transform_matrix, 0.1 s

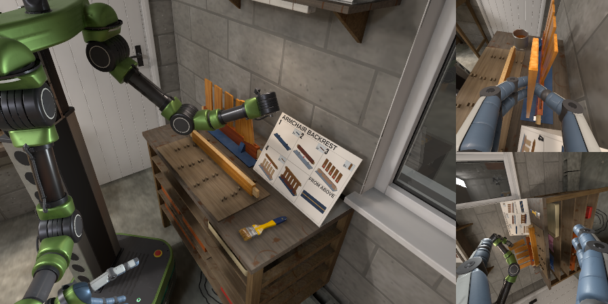R 403 -459 218, 65 67 -35, -29 -21 -93, 126, tips 0 -75 146, 12 74 147, -12 74 147. L 613 356 267, -56 54 -63, 69 72 0, 3, tips 0 9 145, 12 -11 146, -12 -11 147. Base. Camera 712 -810 901, -14 80 -59, 99 17 0
right matrix: 0.703 -0.292 0.648 0.403 -0.708 -0.209 0.674 -0.459 -0.062 -0.933 -0.354 0.218; gripper: 0.126; thumb: 0.000 -0.075 0.146; index: 0.012 0.074 0.147; middle: -0.012 0.074 0.147
left matrix: -0.454 0.689 -0.565 0.613 0.433 0.725 0.536 0.356 0.779 -0.002 -0.628 0.267; gripper: 0.003; thumb: 0.000 0.009 0.145; index: 0.012 -0.011 0.146; middle: -0.012 -0.011 0.147
base: 0.000 0.000 0.000

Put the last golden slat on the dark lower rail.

left matrix: -0.348 0.689 -0.636 0.638 0.333 0.725 0.603 0.386 0.876 -0.002 -0.482 0.253; gripper: 0.000; thumb: 0.000 -0.014 0.133; index: 0.012 0.007 0.138; middle: -0.012 0.007 0.138
